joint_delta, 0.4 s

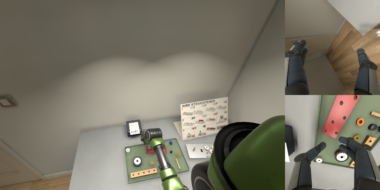R joints 16 2 92 13 -56 159, 528 -331 884, 0 -1 -100, -100 -2 0, 33, tips 0 -25 146, 12 24 147, -12 24 147. L joints 10 -25 138 0 -105 0, 401 277 1037, 73 13 -67, -66 -12 -74, 126, tips 0 75 145, 12 -74 147, -12 -74 147. Torso joints 755. Base. Camera 106 -44 1771, 67 -39 -63, -51 -86 0

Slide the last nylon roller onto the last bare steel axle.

R361574400456540568501t500500500i500499500m500500500 L501499501500500499500 B500500500
